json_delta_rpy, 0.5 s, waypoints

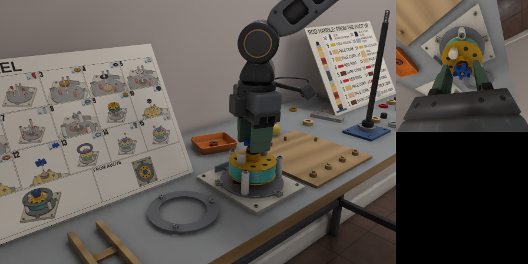R 453 265 852, 0 1 -100, -91 41 0, 45. Base. Camera 57 778 1119, 68 -63 -36, -68 -73 -1

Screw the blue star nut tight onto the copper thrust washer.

{"arm": {"position": {"x": -0.1, "y": 0.2, "z": 0.4}, "rotation": {"roll": -0.2, "pitch": -0.3, "yaw": 40.3}, "grip": 0.06}, "base": {"forward": -0.1, "left": 0.0, "turn_left": 0.0}}
